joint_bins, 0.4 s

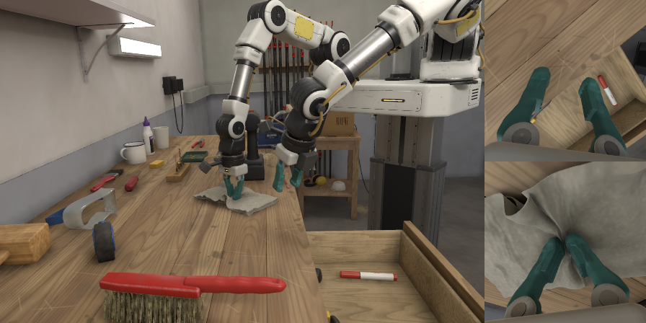R joints 5 65 1 94 -2 21 -7, 468 -208 896, 1 0 -100, 8 -100 0, 2. L joints 23 70 46 83 -31 44 -75, 520 38 999, -6 -37 -93, -99 13 1, 32. Torso joints 836. Camera 1056 519 1238, -63 -73 -25, -75 66 -5

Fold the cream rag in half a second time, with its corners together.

128 108 128 141 128 135 128 0 128 128 128 128 128 128 128 112 128
